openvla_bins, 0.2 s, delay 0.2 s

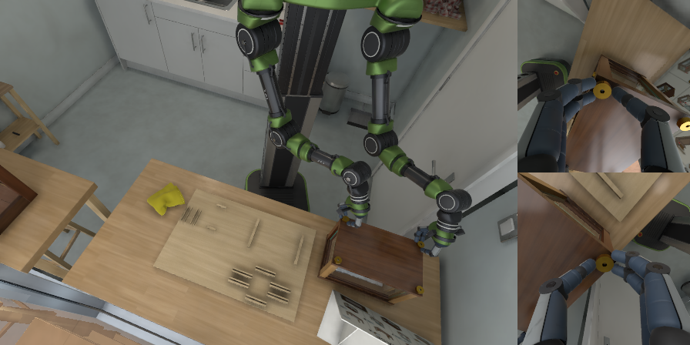R 348 182 1068, -7 55 83, -43 -77 47, 21, tips 0 -20 146, 12 19 146, -12 18 147. L 622 274 1028, -7 55 83, 1 84 -55, 22, tips 0 20 145, 12 -19 146, -12 -19 146. Base. Camera 2038, 6 -55 -83

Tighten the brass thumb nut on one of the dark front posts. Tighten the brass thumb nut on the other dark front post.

128 128 129 124 166 186 4 128 135 125 128 122 126 128 122 126 128 128 128 124 165 186 3 128 117 122 128 136 124 128 137 124 128 128 128
